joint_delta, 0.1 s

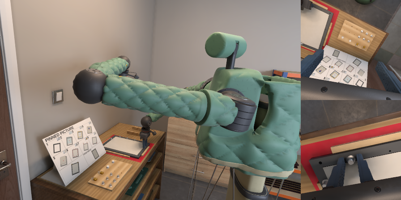R joints 39 74 -74 121 60 -69 62, 522 -418 42, 0 1 -100, 19 98 1, 25. L joints 99 21 -85 110 -79 95 -91, 634 -98 511, 0 0 -100, 0 100 0, 110. Torso joints 856. Base. Camera 317 983 794, 13 -96 -25, -99 -15 6

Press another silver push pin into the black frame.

R504505505509506492501500 B500500500
